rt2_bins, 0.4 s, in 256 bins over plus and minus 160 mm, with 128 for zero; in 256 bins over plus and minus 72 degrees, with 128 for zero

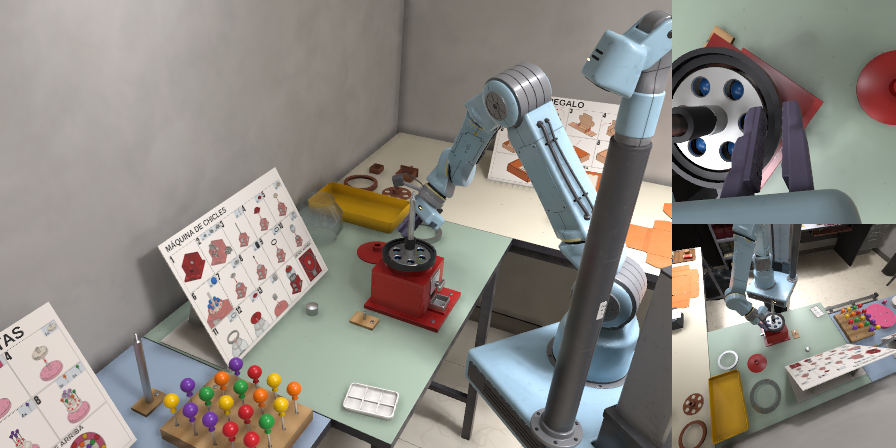R 498 201 160, 7 64 -76, 99 -13 -2, 14. Base. Camera -616 843 918, 80 -33 -50, -38 -92 0

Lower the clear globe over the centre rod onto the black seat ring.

0 174 126 147 127 122 102 188 128 128 128
